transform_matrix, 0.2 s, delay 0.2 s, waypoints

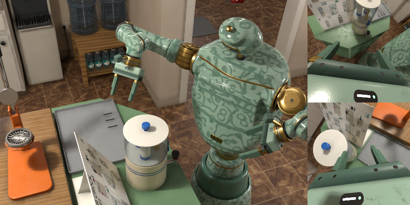R 422 -300 340, 60 14 -79, 22 -97 0, 70. L 333 199 338, 26 -70 -66, -94 -35 0, 110. Base. Camera 1227 512 1266, -59 -48 -65, -64 77 2
right matrix: 0.768 0.223 0.600 0.422 0.176 -0.975 0.137 -0.300 0.615 0.000 -0.788 0.340; gripper: 0.070
left matrix: 0.231 -0.937 0.262 0.333 -0.623 -0.349 -0.700 0.199 0.747 -0.002 -0.664 0.338; gripper: 0.110
base: 0.000 0.000 0.000

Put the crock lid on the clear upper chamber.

right matrix: 0.768 0.217 0.603 0.423 0.175 -0.976 0.129 -0.301 0.616 0.007 -0.788 0.340
left matrix: 0.226 -0.938 0.263 0.333 -0.621 -0.347 -0.703 0.200 0.751 -0.004 -0.661 0.338
base: 0.000 0.000 0.001
